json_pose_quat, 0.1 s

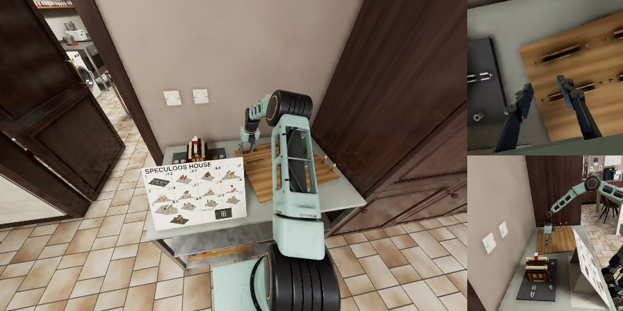R 697 -69 89, 19 2 -98, 11 -99 0, 53. Base. Camera 1 123 743, 71 -11 -70, -16 -99 0
{"arm": {"position": [0.697, -0.069, 0.089], "rotation": [0.005, -0.994, -0.053, -0.095], "gripper": 0.053}, "base": [0.000, 0.000, 0.000]}

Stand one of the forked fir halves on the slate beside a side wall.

{"arm": {"position": [0.697, -0.070, 0.088], "rotation": [0.006, -0.994, -0.053, -0.095]}, "base": [0.001, -0.016, 0.000]}
